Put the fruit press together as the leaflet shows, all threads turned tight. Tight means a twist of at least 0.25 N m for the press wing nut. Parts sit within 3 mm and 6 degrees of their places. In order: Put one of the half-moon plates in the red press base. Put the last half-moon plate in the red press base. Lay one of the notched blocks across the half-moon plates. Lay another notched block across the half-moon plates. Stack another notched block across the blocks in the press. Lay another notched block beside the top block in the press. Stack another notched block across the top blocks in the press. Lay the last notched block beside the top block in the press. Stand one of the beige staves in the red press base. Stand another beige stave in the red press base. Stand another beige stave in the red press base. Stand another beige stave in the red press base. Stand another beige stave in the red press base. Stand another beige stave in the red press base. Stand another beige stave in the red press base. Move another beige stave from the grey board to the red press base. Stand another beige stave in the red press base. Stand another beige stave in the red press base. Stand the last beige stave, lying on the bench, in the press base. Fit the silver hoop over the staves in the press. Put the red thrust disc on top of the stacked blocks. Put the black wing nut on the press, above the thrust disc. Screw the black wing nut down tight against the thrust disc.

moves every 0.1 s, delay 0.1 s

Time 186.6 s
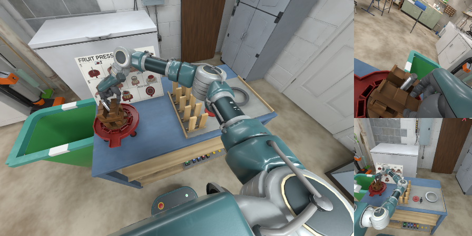C555 R423601349492599486402490481011t515529624i516564625m507545562r490543556l478542551e525561331 E482555

Rt500498500i500501500r500499500
Rt500498500i500502500
Rt500498500i500502500
R499500498
hold
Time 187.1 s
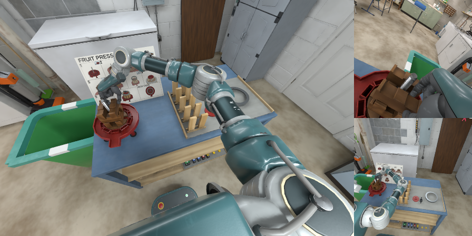C555 R423601349492599486402490481016t515525624i515568625m507545562r490542556l478542551e525561331 E482555

Rt500499500m500499503r500499502l500499502
Rt500498500i500501500m500498507r500499504l500499503
Rm500499508l501497504
Ri500501500m500499507r500499506l501499505
R500493499m500500505l500500503
R500480499m500500502r500500504l500500503
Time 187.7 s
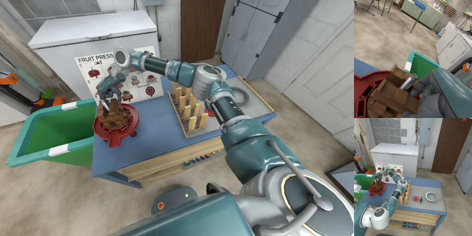C555 R423601349492599486402490481018t515524624i515570625m507543572r490540562l479539556e525561331 E482555

R505466498501500500500t500494500i500506500m500501502r500500502
R514458497r500500502l500500502
R532466495501500499500e531483504
R552485494502499499500e550491503
R566502493502498499500
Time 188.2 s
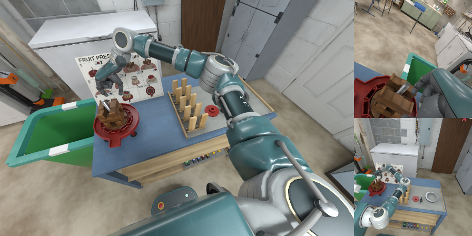C555 R430586348493599487402490481026t515518624i515575625m507544574r490540566l478539559e531554332 E482555

R570510492502497499500
R569512491502497498500
R568512491502498498500e563505483
R569512491502498498500
R570512491502497498500
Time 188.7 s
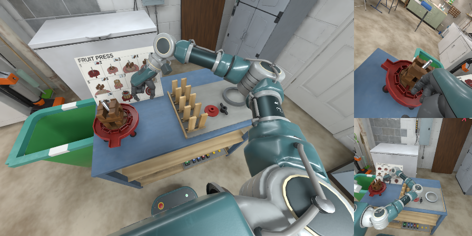C555 R467590344495600492403493477027t515518624i515576625m507544574r490540566l478539559e563556328 E482555

R569512491502497498500
R569512492502498498500
R569511492502498498500e552496461
R570511492502497498500e548493458
R568511491502497498500
